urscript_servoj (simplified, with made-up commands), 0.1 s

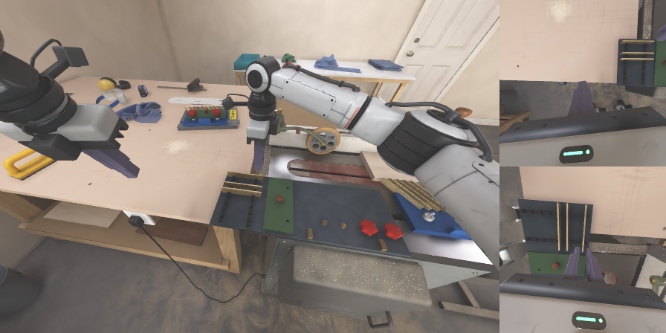R joints 89 7 -79 63 84 -99 -21, 545 -31 1008, -1 0 -100, 97 -24 0, 15. L joints 98 64 -70 127 93 -102 63, 408 260 1113, 31 0 -95, 0 -100 0, 0. Torso joints 401. Base. Head 0 44. Camera 152 0 1374, 72 0 -69, 0 -100 0
right: servoj([1.5492, 0.1282, -1.3828, 1.0984, 1.4681, -1.7320, -0.3681])
right: rq_move(224)
left: servoj([1.7088, 1.1154, -1.2167, 2.2125, 1.6262, -1.7720, 1.0933])
left: rq_move(255)
set_torso([0.401])
set_base([0.000, 0.000, 0.0000])
set_head([-0.0008, 0.7672])

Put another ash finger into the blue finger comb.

right: servoj([1.5516, -0.0036, -1.3881, 0.9520, 1.4429, -1.7088, -0.4520])
left: rq_move(254)
set_head([0.0009, 0.7669])
